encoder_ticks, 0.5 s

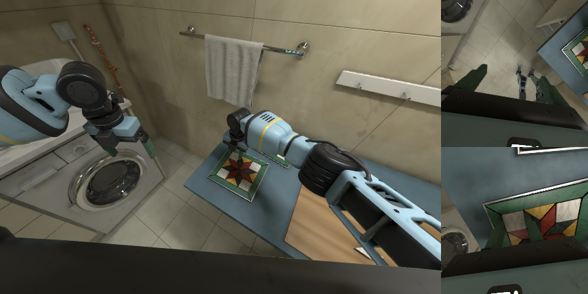R joints 93 0 -81 44 70 -82 72, 606 -35 809, 0 0 -100, -47 -88 0, 42. L joints 109 60 -78 118 92 -98 57, 432 286 1011, 0 0 -100, 0 -100 0, 110. Torso joints 443. Base. Camera 171 5 1353, 66 4 -75, 7 -100 0
3101,2050,1129,2547,2843,1116,2864,42,3286,2733,1156,3386,3099,929,2701,110,443,0,0,2048

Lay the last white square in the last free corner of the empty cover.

3106,2055,1132,2560,2844,1107,2870,57,3286,2733,1156,3386,3099,929,2701,110,443,0,0,2048
